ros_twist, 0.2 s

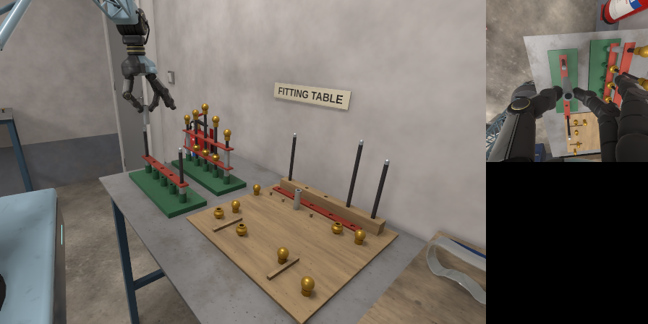R 447 759 296, 6 -1 -100, 100 0 6, 15, tips 0 -19 176, 30 95 176, 0 19 178, -30 95 176. Camera 219 -256 466, 52 78 -36, 84 -54 4

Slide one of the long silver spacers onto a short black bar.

twist: {linear: {x: -0.012, y: 0.037, z: -0.025}, angular: {x: 0.00, y: 0.00, z: 0.00}}
gripper: {position: 0.001}
thumb: {thumb_x: 0.000, thumb_y: 0.000, thumb_z: 0.000}
index: {index_x: 0.000, index_y: 0.000, index_z: 0.000}
middle: {middle_x: 0.000, middle_y: 0.000, middle_z: 0.000}
ring: {ring_x: 0.000, ring_y: 0.000, ring_z: 0.000}
